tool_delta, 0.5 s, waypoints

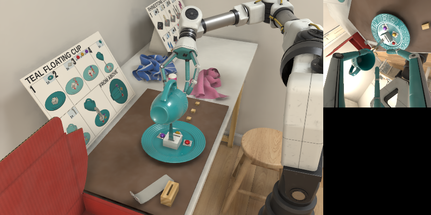R 57 521 833, -16 58 -80, 97 24 -2, 68, tips 0 -41 200, 35 20 199, -35 20 199. Base. Camera 689, 0 57 82, 100 0 0

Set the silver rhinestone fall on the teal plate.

R552414559453511428457t500521500i481489500m519489500 B500500500
